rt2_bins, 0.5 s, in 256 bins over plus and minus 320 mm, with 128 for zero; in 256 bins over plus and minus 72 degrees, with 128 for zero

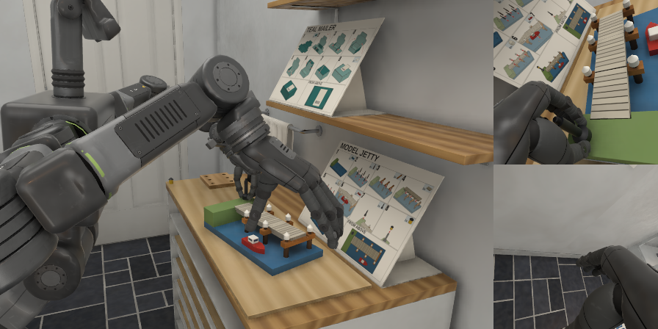R 399 -422 1052, 0 0 -100, 91 -42 0, 96, tips 15 -12 123, 21 106 124, 4 106 125, -13 107 122, -28 104 102. L 465 272 846, -4 -10 -99, -79 61 -3, 16, tips 15 -28 124, 23 -59 126, 6 -58 125, -10 -43 56, -22 -42 51. Base. Camera 242 -919 1295, 18 95 -27, 98 -18 0

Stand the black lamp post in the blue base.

0 128 128 128 128 128 128 0 128 128 128 128 128 128 128 128 128 128 128 128 128 128 128 128 127 128 128 128 58 252 128 128 128 128 128 128 128 128 128 128 128 128 128 128 128 128 128 128
